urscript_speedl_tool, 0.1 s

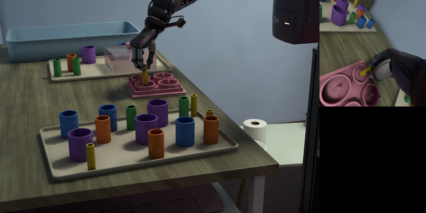R -53 388 1420, -1 100 0, -75 -1 -67, 9, tips 14 28 104, 21 49 105, 6 50 105, -8 35 47, -18 35 43. Base. Camera 475, -1 34 94, 100 2 0

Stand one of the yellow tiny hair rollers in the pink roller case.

speedl(in_tool([-0.002, -0.004, 0.028, 0.00, 0.00, 0.00]), a=5)
rq_move(255)
set_thumb([0.000, 0.000, 0.000])
set_index([0.000, 0.000, 0.000])
set_middle([0.000, 0.000, 0.000])
set_ring([0.000, 0.000, 0.000])
set_little([0.000, 0.000, 0.000])
set_base([0.000, 0.000, 0.00])
